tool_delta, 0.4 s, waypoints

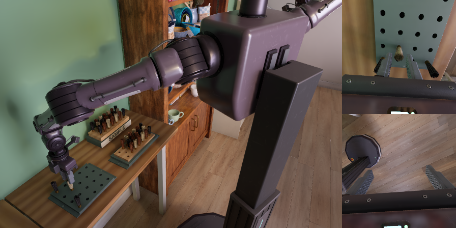R 609 348 1156, 0 100 0, 79 0 61, 110. L -415 752 632, 0 100 0, 87 0 -50, 29. Base. Camera 839, 0 56 83, 100 -1 0

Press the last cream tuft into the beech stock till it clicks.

R500500500500500500500 L499500515500500500500 B500500500
